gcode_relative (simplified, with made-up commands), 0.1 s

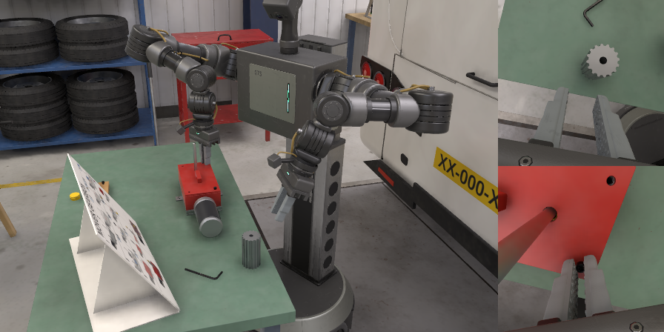R 361 -96 927, 0 0 -100, 0 -100 0, 9. L 523 394 1006, 36 -21 -91, -50 -87 0, 27. Base. Camera 1262 1070 1633, -62 -65 -45, -72 69 -1

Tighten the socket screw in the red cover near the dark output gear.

T1 G91 G1 X0.0 Y0.0 Z0.0 A0.1 B0.1 C-10.2 S0.3
